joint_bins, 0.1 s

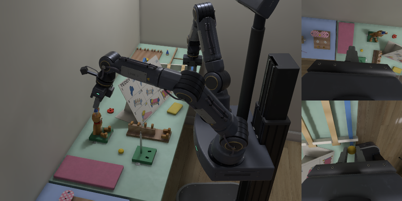R joints 37 14 -46 110 11 40 11, 135 -564 107, 0 0 -100, -99 16 0, 26. L joints -9 37 20 60 -34 74 12, 616 102 352, 33 -9 -94, -26 -96 0, 0. Torso joints 460. Base. Camera 413 1288 1191, -1 -82 -57, -100 2 0

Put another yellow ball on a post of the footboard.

131 131 130 129 132 125 125 1 128 128 128 128 128 128 128 0 128 128 128 128
